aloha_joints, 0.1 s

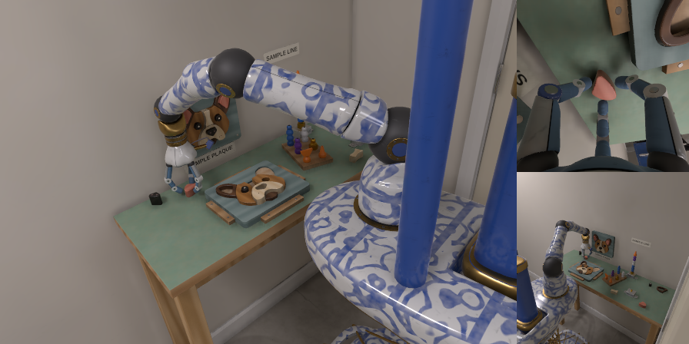R joints -34 62 -33 67 34 61 -131, 625 169 26, -1 0 -100, -63 78 1, 41, tips 0 -27 147, 25 15 147, -25 14 147. Torso joints 579. Base. Camera -245 599 622, 66 -54 -52, -68 -72 -12
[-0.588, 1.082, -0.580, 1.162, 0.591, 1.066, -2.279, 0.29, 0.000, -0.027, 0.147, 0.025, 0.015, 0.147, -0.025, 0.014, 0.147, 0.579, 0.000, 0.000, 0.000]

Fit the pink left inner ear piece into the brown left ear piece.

[-0.588, 1.082, -0.580, 1.162, 0.591, 1.066, -2.279, 0.11, 0.000, -0.022, 0.147, 0.015, 0.009, 0.147, -0.016, 0.009, 0.147, 0.579, 0.000, 0.000, 0.000]
